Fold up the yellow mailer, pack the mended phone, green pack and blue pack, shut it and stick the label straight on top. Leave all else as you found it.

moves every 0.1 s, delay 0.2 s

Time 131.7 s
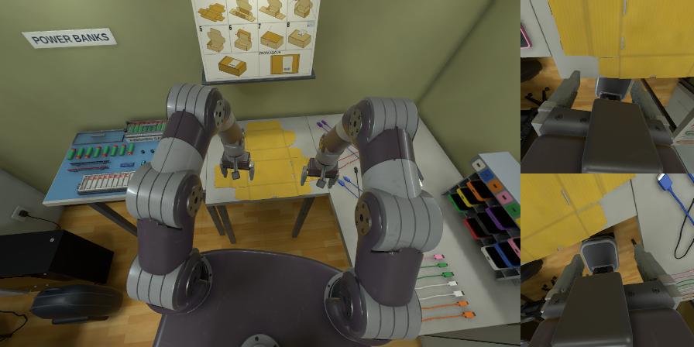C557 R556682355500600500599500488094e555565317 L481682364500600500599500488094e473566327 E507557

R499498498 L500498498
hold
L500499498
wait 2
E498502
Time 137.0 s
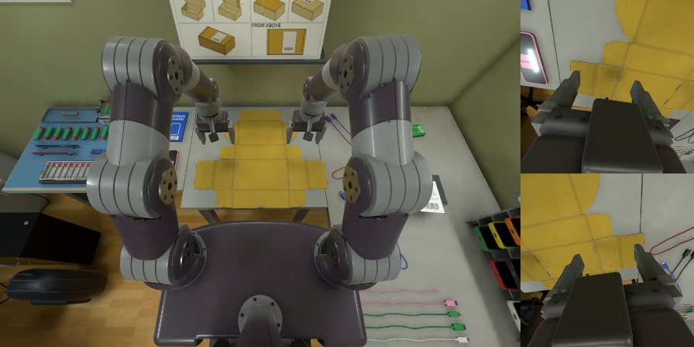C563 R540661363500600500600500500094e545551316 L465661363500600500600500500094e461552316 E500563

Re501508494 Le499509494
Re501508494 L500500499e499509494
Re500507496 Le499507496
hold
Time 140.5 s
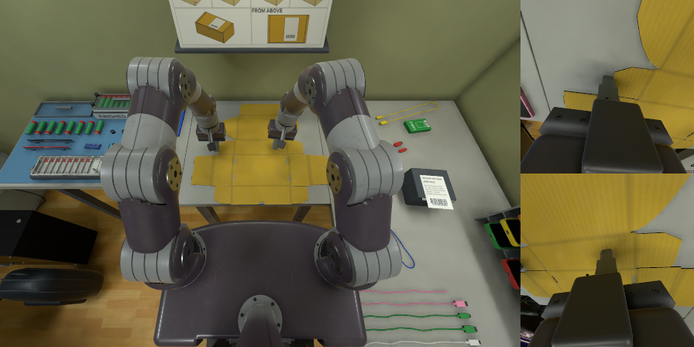C563 R517680369483599500599517500000e536569327 L460680368499600500600501500000e458567327 E500563

L505486499500500492500
L507482499500500485500
L513481499499500481500
L519481500500500482500
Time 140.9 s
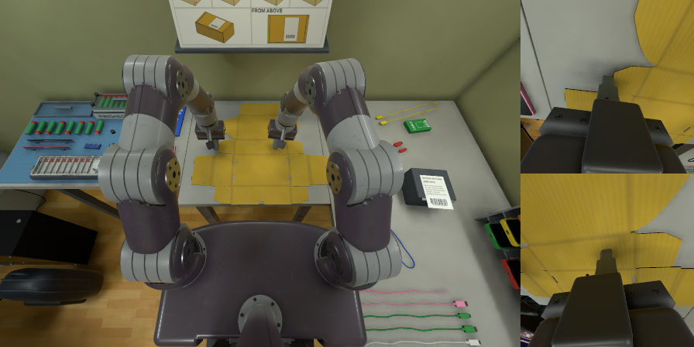C563 R517680369483599500599517500000e536569327 L460677368504600500600496500000e457565325 E500563

L526485500500500492500
L531492500500500504500
L536501500500500511500
R500504499 L536506500500500513500
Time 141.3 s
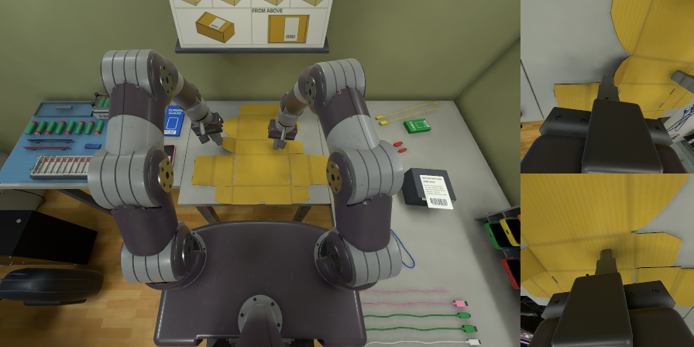C563 R518680369484599500599516500000e537569327 L467669368525597500597475500000e454561323 E500563

L531514500500500506500
L524520500500500498500
L514521499
L507517499
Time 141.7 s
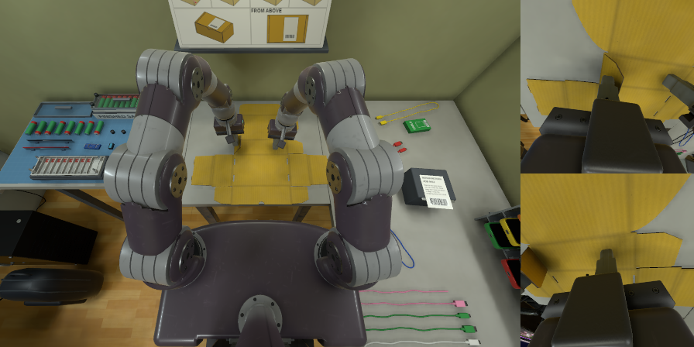C563 R517680369483599500599517500000e536569327 L481672368511599500599489500000e466562324 E500563

L503509499
L501501499501500499500
L501493500500500498500
L501483500500500498500
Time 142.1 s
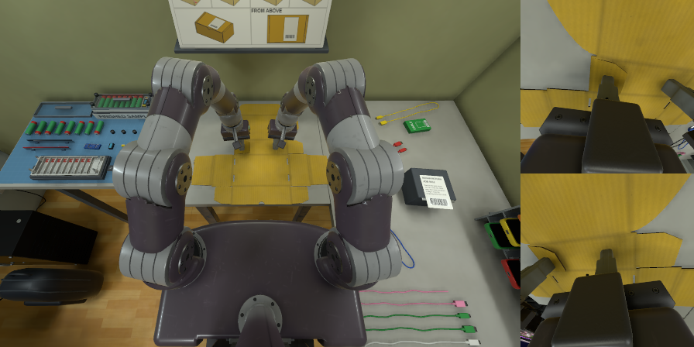C563 R517680369483599500599517500000e536569327 L485679368513599500599487500000e469567326 E500563

L501472500500500498500
R500503499 L503466499500500498500
R502494498 L504471499500500498500
R508485497 L505481500
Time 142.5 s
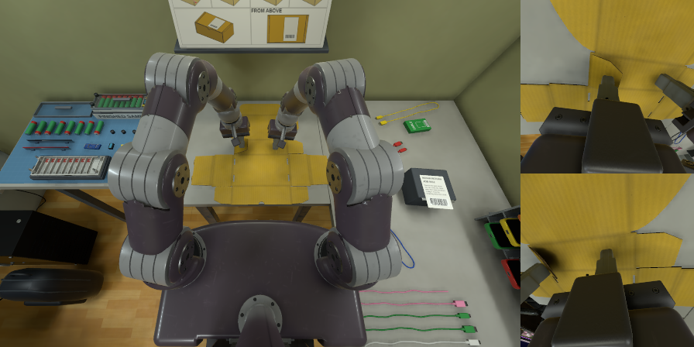C563 R517680369483599500599517500000e536569327 L486672368516599500599484500000e467563323 E500563

R525482497500500497500 L505500500
R541485496500500494500 L505517499
R551492498500500492500 L505530498
R554498499500500491500 L504534499
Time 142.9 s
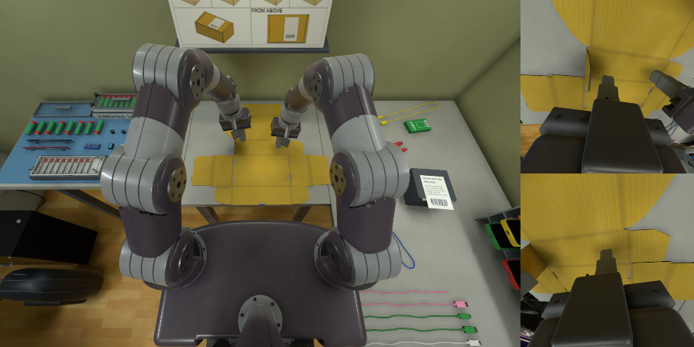C563 R524675368485599500599515500000e541563324 L488666367517598500598483500000e468560321 E500563

R549505498500500491500 L502527499
R541510498500501492500 L500516499
R525514499500501495500 L499508499
R509516499500500497500 L499506499
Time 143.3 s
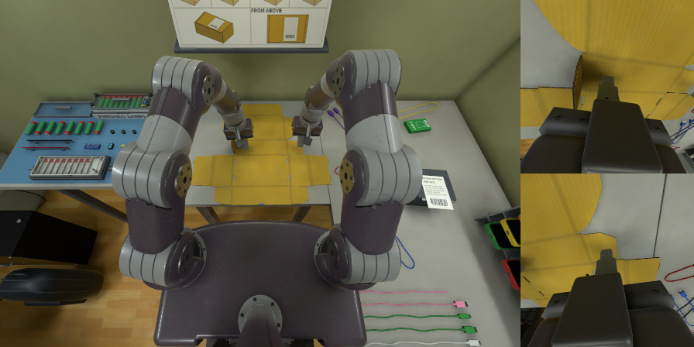C563 R545675367496600500600504500000e549563324 L489678367517598500598483500000e469568325 E500563

R501513499
R499508500
R499504501
hold
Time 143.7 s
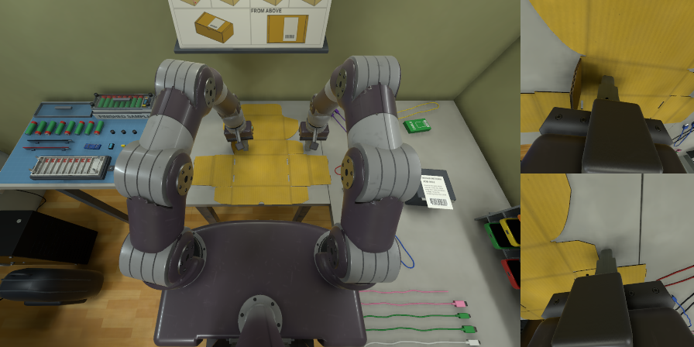C563 R549681368500600500600500500000e549567327 L489680368517598500598483500000e469568326 E500563

L500504499
hold
R500502500
R501501501
R502499501 L500505499
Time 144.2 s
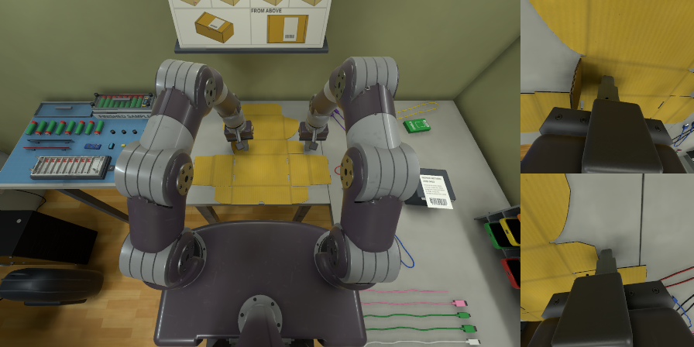C563 R549681368500600500600500500000e549567328 L489680368517598500598483500000e469568327 E500563

R499499501
R494499500
R491499500
R492499500
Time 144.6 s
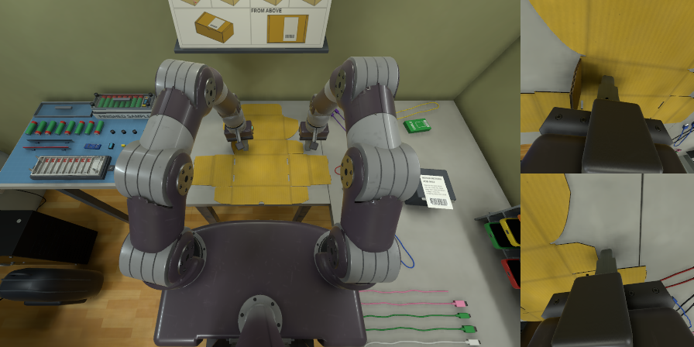C563 R548681368500600500600500500000e549567327 L489680368517598500598483500000e469568326 E500563

hold
hold
R497495499
R497491499500500502500
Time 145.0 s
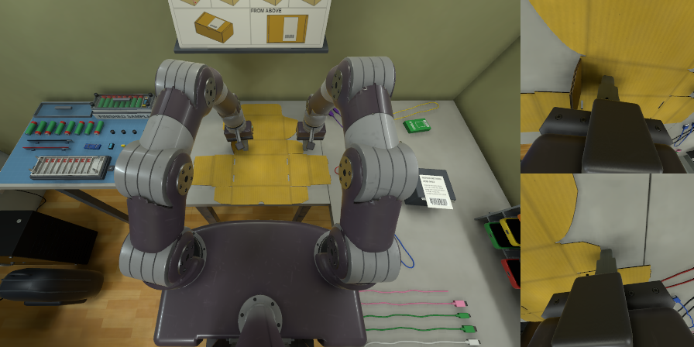C563 R547681368500600500600500499000e548567327 L489680368517599500599483500000e469568326 E500563

R495486499500500508500
R492483499500500515500
R487481499500500519500
R481481500500500519500
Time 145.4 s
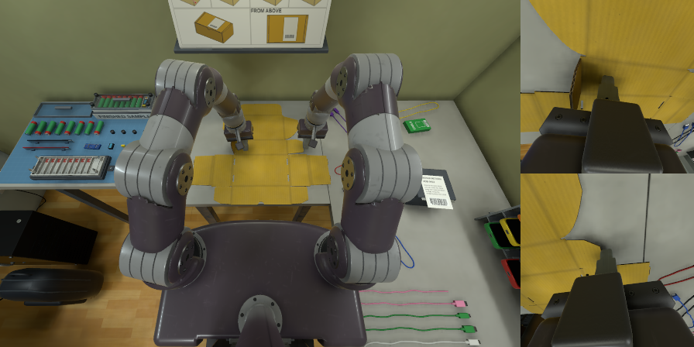C563 R546677368493600500600507499000e549565326 L489680368517599500599483500000e469568326 E500563

R474484500500500509500
R468491500500500496500
R463501500500500488500
R463507499500500487500
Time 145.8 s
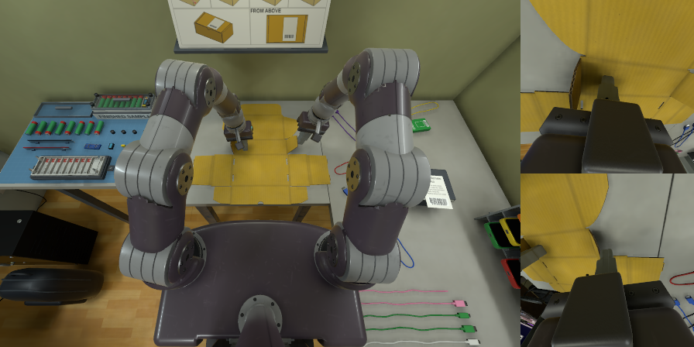C563 R536670369478598501598522499000e549560323 L489680368517599500599483500000e469568326 E500563

R469515500500500494500
R476520500500500502500
R485520500
R492516500500500502500
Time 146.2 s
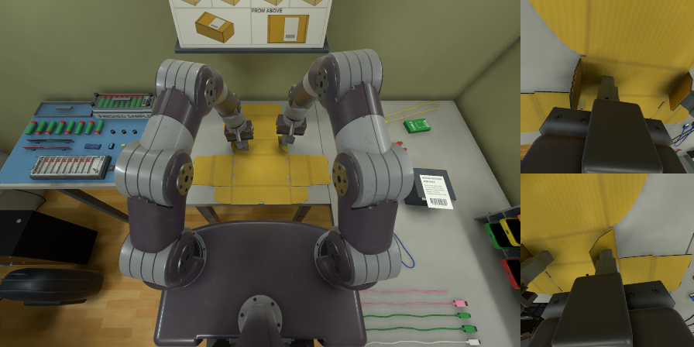C563 R523675368488599500599512499000e539564325 L489680368517598500598483500000e470568326 E500563

R497509499
R500501499
R502491499500500499500
R506479499500500497500
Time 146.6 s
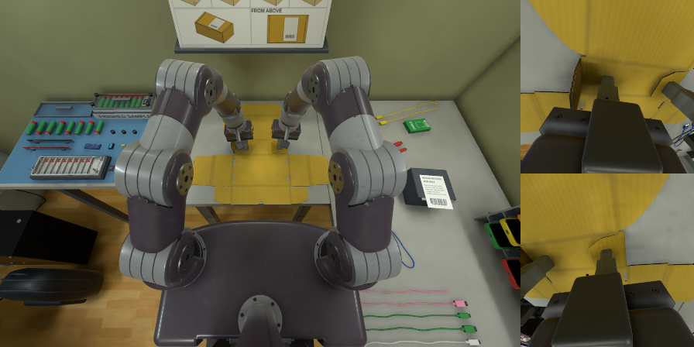C563 R521679368486599500599514499000e537567327 L489680368517599500599483500000e470568326 E500563

R514466500500500495500
R519460496500500493500 L500503498
R512470480500500493500 L500494495
R502484462500500494500 L498485489
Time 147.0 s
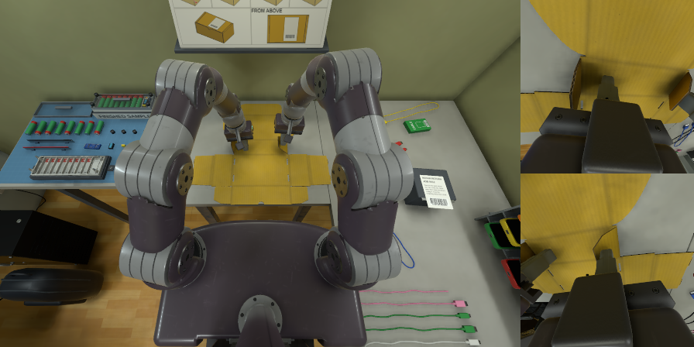C563 R526667368493600501600507500000e539558321 L489680368517599500599483500000e469568326 E500563

R493495450499500496500 L494480473
R489500447 L488481456
R488507448500500502500 L480487451500500502500
R487514448500500506500 L471494452499500505500
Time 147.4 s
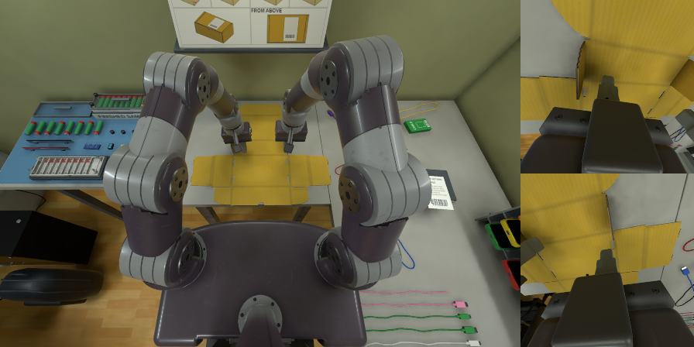C563 R525664352498600500600502500000e537550312 L487674360517598500598483500000e469562321 E500563

R487519450499500509500 L466500455499500506500
R488521454499500510500 L464502457499500506500
R491524464500500508500 L462502457499500507500
R494524475500500506500 L462502457499500507500e487490492
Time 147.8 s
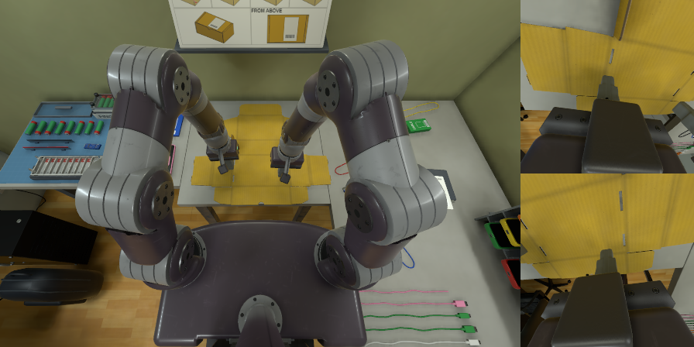C563 R520670331490599500599510500000e535548305 L475672340512599501599488500000e464552312 E500563

R497519486 L465506459500500507500
R499512495500500502500 L469511465500500506500
R500508499 L482516478
R500506500 L494520490
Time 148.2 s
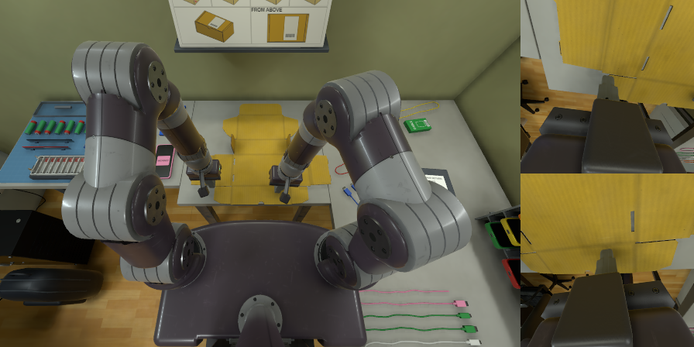C563 R518679322483599501599517500000e535556301 L458674322502600501600498500000e457548307 E500563

R500504500 L499516497
L500510499
hold
hold
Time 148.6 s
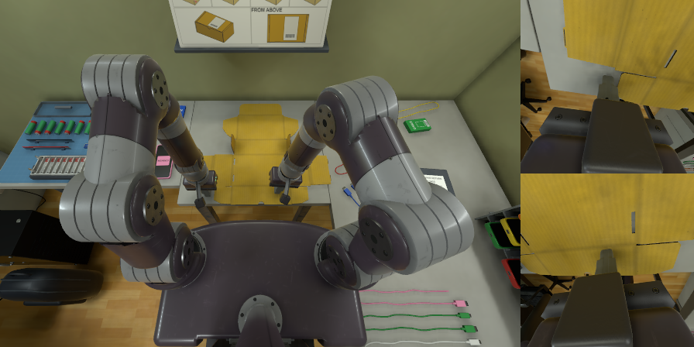C563 R518680322483598501598517500000e536557301 L456680320500600500600500500000e456554309 E500563

hold
R500505500 L501501498
L501499498
L504499498
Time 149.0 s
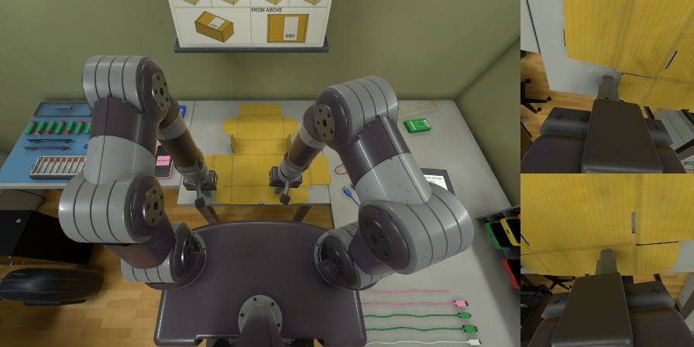C563 R518680322483598501598517500000e536557301 L456680320500600501600500500000e456554309 E500563

L508499500
L509499500
L508499500
L505499501
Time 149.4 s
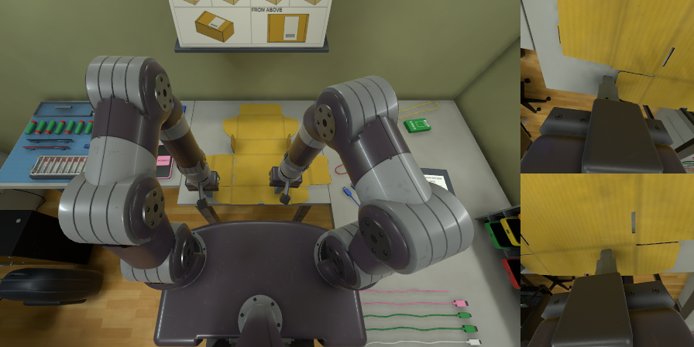C563 R518680322483598501598517500000e536557301 L459680319500600500600500500000e458554309 E500563

hold
hold
L502495501
L502491501
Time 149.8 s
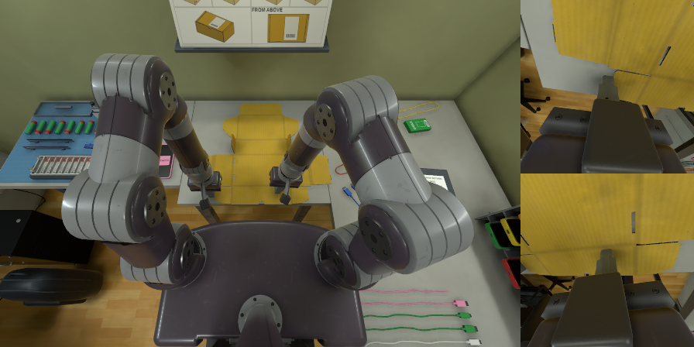C563 R518680322483599501599517500000e536557301 L460680319500600500600500500000e459554310 E500563

L502488501499500497500
L504488500499500492500
L506488500500500488500
L510486500500500485500
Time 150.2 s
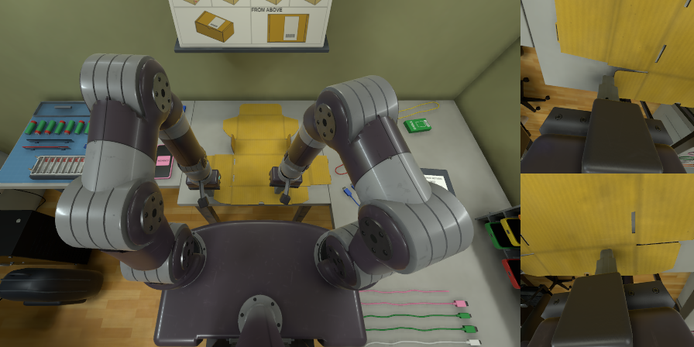C563 R518680322483598500598517500000e536557301 L460677319503600499600497500000e458551306 E500563

L515483500500500483500
L523484501500500489500
L529488501500500500500
R500505500499500501500 L534498501500500509500
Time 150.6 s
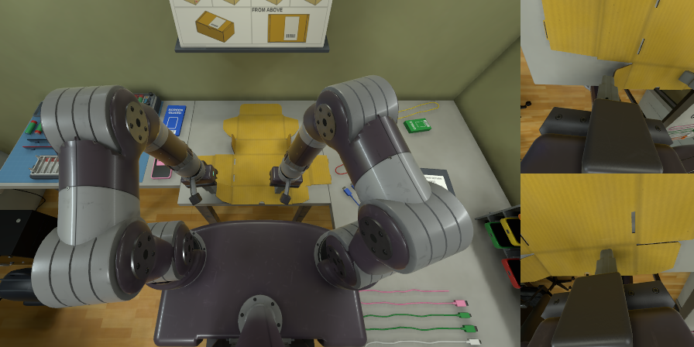C563 R518680323483599501599517500000e536557302 L466669320525597500597475500000e454551291 E500563

L535504501500500513500
L533512500500500509500
L528519501500501500500e524513521
L519520500500500496500e511517513
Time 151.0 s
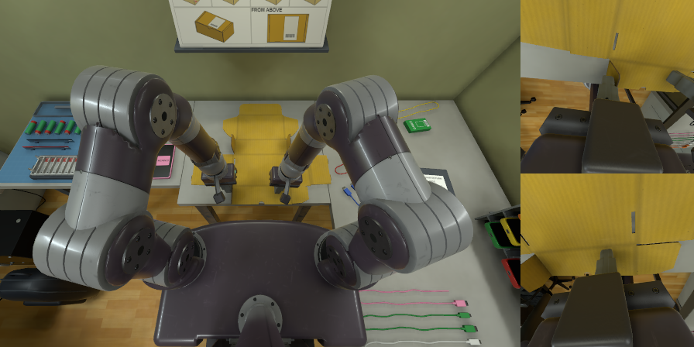C563 R518680322482598500598518500000e536557302 L480671319510600500600490500000e467548297 E500563

L510518501
L504512501
hold
L501496500500500498500
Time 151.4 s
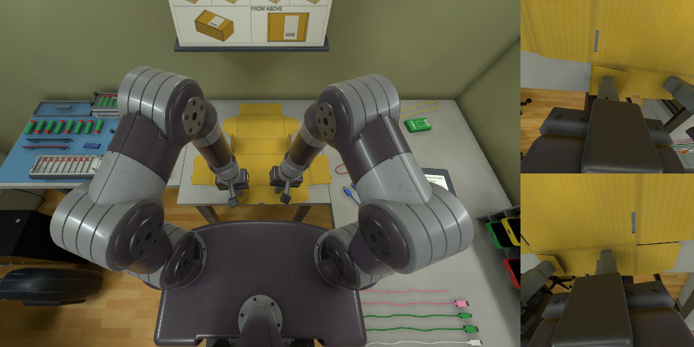C563 R518679322482598500598518500000e536556301 L485678319513599500599487500000e470553301 E500563

L501488500
L501476501500500498500
L503468500500500497500
R502499497 L504469500
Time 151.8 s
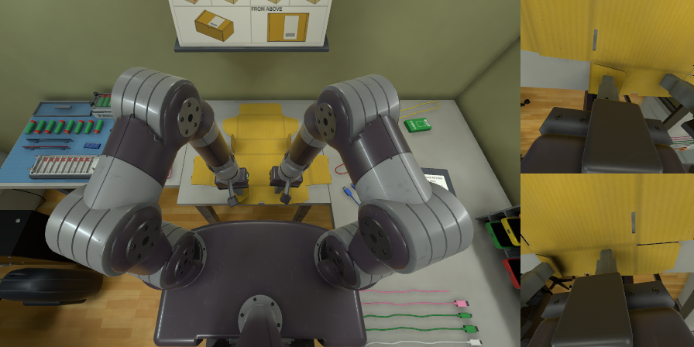C563 R518679322482598500598518500000e536557301 L485672319516599500599484500000e469550299 E500563

R505489494 L505476501
R518483494500500498500 L505493501
R535484495500500495500 L505511501
R548490496500500492500 L505526503
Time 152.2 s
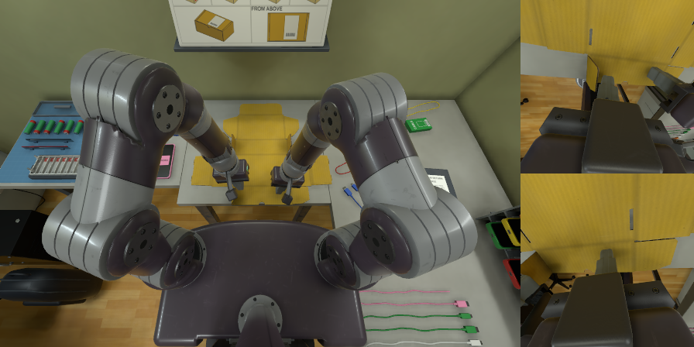C563 R521675321483599500599517500000e538552299 L487663319517598500598483500000e468543294 E500563

R554497498500500490500 L504534503
R552504499500500490500 L502530502
R547509499500500491500 L501519501
R533514498500500494500 L500511499
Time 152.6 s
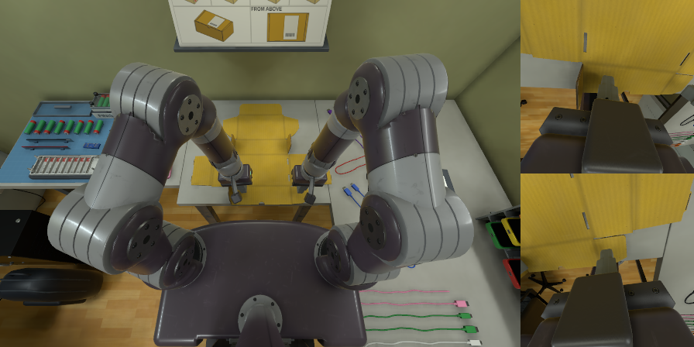C563 R539673320493600500600507500000e544548301 L489675321517599499599483500000e470551299 E500563

R514518498 L500507499
R503517497 L499504499
R500511498 L499504499
R500506499
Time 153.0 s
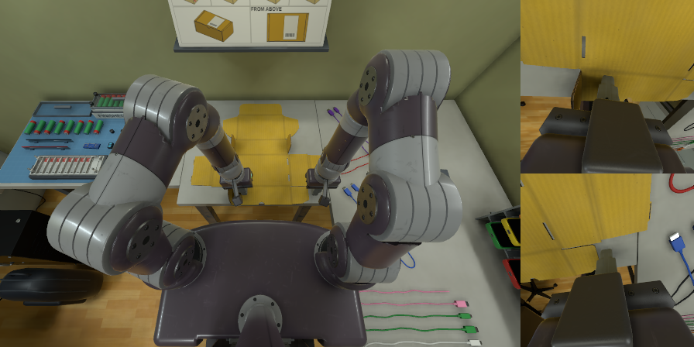C563 R550679320499600500600501500000e551551308 L489679321517598500598483500000e470556300 E500563

hold
hold
R500504500
R500502499
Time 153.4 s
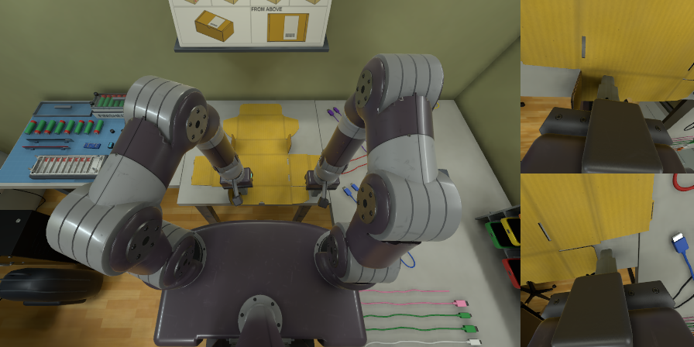C563 R550680320500600500600500500000e551553310 L489679321518598500598482500000e471556301 E500563

R500499499 L500505499
R497499499
R493499500
R491500500
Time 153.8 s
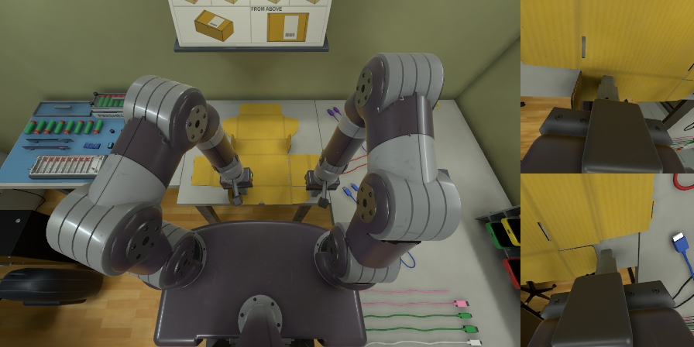C563 R550680319499600500600501500000e550553309 L489679321517598500598483500000e470556301 E500563

R492500500
hold
R497500501
R497500501500500500500
